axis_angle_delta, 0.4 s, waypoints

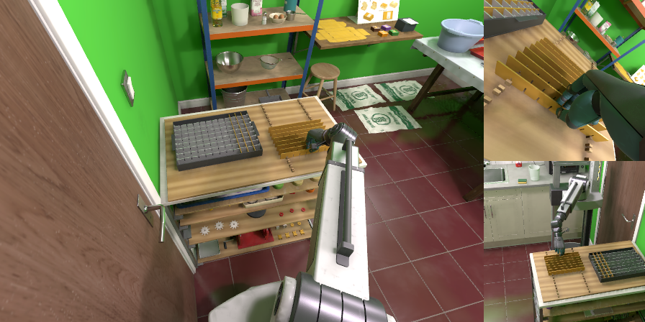R 658 -253 928, 6 0 -100, 100 6 6, 0, tips 15 41 122, 24 55 121, 6 55 123, -8 31 77, -18 32 69. Base. Head -10 50. Camera 29 157 1673, 63 -11 -77, -17 -99 0

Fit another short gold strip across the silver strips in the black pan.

position: 0.0 0.0 0.4; thumb: 0.1 1.3 -0.5; index: -0.1 -0.6 -0.2; middle: 0.0 -0.7 -0.2; ring: 0.0 -0.2 -0.6; little: 0.1 -0.1 -0.5
base: 0.0 0.0 0.0
